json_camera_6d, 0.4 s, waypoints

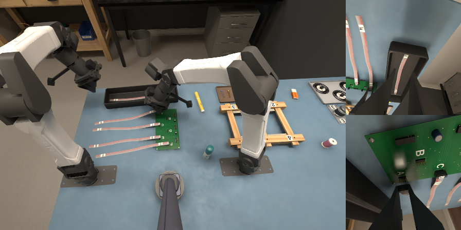R -62 -22 722, -50 50 71, 8 84 -54, 17. L -342 -116 684, 35 44 83, -14 -85 51, 27. Camera 632, 0 -54 -84
{"right": {"position": [-0.062, -0.022, 0.722], "rotation": [0.864, 0.212, 0.457, 0.077, 0.841, -0.536], "gripper": 0.017}, "left": {"position": [-0.342, -0.116, 0.684], "rotation": [-0.927, 0.290, 0.240, -0.136, -0.852, 0.505], "gripper": 0.027}}

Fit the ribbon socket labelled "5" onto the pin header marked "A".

{"right": {"position": [-0.061, -0.024, 0.724], "rotation": [0.863, 0.210, 0.459, 0.078, 0.843, -0.532], "gripper": 0.007}, "left": {"position": [-0.342, -0.115, 0.684], "rotation": [-0.927, 0.290, 0.240, -0.136, -0.852, 0.506], "gripper": 0.027}}
